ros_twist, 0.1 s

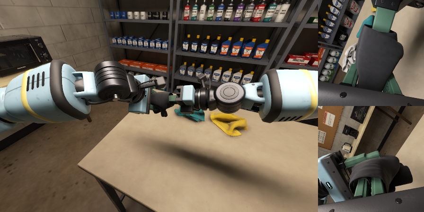R 547 -52 1101, 44 85 -28, 46 -48 -75, 4. L 566 -34 1081, 53 -50 -68, -72 15 -68, 37. Base. Head -6 37. Camera 189 -8 1350, 79 -8 -61, -10 -100 0

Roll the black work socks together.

right_twist: {linear: {x: 0.000, y: 0.000, z: 0.000}, angular: {x: 0.00, y: 0.00, z: 0.00}}
right_gripper: {position: 0.000}
left_twist: {linear: {x: 0.000, y: 0.000, z: 0.000}, angular: {x: 0.00, y: 0.00, z: 0.00}}
left_gripper: {position: 0.034}
cmd_vel: {linear: {x: 0.000, y: 0.000}, angular: {z: 0.00}}
head: {pan: 0.00, tilt: 0.00}
